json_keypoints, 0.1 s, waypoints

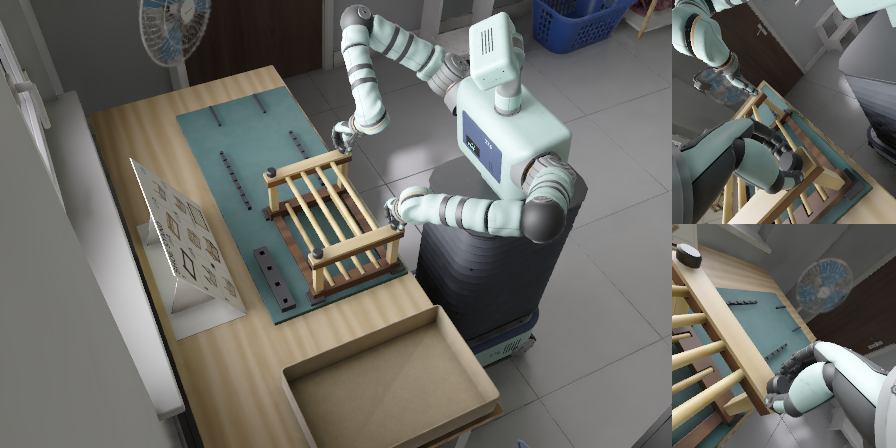R 430 -218 201, 0 0 -100, 23 -97 0, 23, tips 13 22 104, 18 57 105, 4 57 105. L 429 93 202, 0 0 -100, 2 100 0, 23, tips 13 -21 104, 18 -57 106, 4 -57 105. Base. Camera 1049 1003 1489, -28 -58 -76, -90 43 1
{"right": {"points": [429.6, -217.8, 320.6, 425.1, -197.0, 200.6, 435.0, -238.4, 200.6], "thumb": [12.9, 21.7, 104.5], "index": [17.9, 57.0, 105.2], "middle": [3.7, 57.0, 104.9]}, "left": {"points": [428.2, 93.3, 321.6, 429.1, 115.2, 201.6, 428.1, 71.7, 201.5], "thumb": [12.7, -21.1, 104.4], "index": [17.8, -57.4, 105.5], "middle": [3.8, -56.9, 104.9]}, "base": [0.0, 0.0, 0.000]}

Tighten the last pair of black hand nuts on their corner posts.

{"right": {"points": [429.7, -217.5, 320.6, 436.3, -206.4, 200.6, 423.8, -229.0, 200.6], "thumb": [14.2, 37.6, 100.0], "index": [17.7, 46.3, 102.1], "middle": [3.6, 51.9, 102.8]}, "left": {"points": [429.3, 92.2, 321.6, 439.2, 101.8, 201.7, 421.7, 83.4, 201.4], "thumb": [14.8, -39.0, 98.5], "index": [17.5, -43.6, 101.3], "middle": [3.7, -52.1, 103.0]}, "base": [-0.5, 0.2, 0.000]}
